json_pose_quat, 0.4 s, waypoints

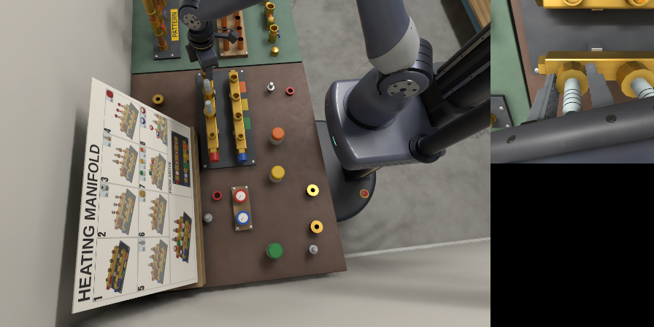R 542 -167 106, 0 0 -100, -28 96 0, 34. Base. Camera 507 369 801, -6 -31 -95, -99 12 3
{"arm": {"position": [0.542, -0.167, 0.106], "rotation": [0.000, 0.144, -0.990, 0.000], "gripper": 0.034}, "base": [0.000, 0.000, 0.000]}

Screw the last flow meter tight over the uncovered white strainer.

{"arm": {"position": [0.543, -0.166, 0.106], "rotation": [0.001, -0.027, -1.000, 0.000], "gripper": 0.025}}
